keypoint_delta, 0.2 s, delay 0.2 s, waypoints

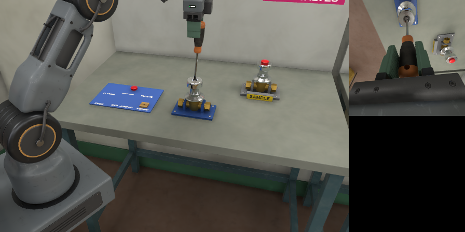R 56 317 899, 0 100 0, 23 0 97, 30. Base. Camera 1430, -1 57 82, 100 2 0

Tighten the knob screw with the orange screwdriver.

R500500498535499515464500484 B500500500
